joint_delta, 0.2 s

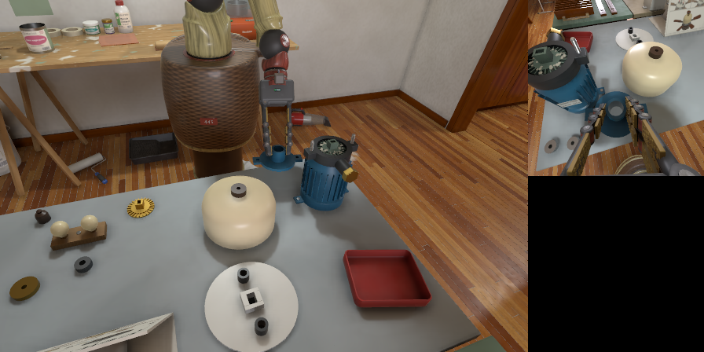R joints -39 -34 96 88 -99 21 -52, 466 222 109, 63 4 -78, 7 -100 0, 39. Torso joints 258. Base. Camera 1147 142 583, -76 5 -64, 4 100 3

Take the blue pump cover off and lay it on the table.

R499585506473351518662491 T499 B500500500
